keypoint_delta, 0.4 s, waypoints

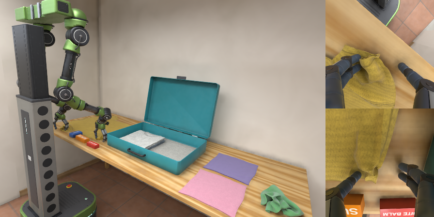R -478 616 1428, 0 100 0, 87 0 -49, 78, tips 0 -48 146, 12 47 147, -12 47 147. L -901 615 1609, 0 100 0, -100 0 5, 78, tips 0 48 146, 12 -47 147, -12 -47 147. Base. Camera 636, 1 23 97, 100 -6 0

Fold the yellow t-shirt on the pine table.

R502500499494501504506501497t500496500i500504500m500504500 L500500500492500500506500499t500504500i500496500m500496500 B500500500
